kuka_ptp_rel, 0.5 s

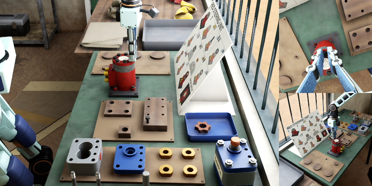R joints -8 31 -7 104 5 46 19, 515 28 969, 0 1 -100, -34 -94 -1, 12. Torso joints 401. Base. Camera 314 -1095 1527, 16 83 -53, 98 -21 -2

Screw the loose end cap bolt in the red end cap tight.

PTP_REL {A1 -2.37, A2 0.01, A3 -3.45, A4 0.37, A5 2.84, A6 -0.15, A7 13.49}
GRIP(6.3)
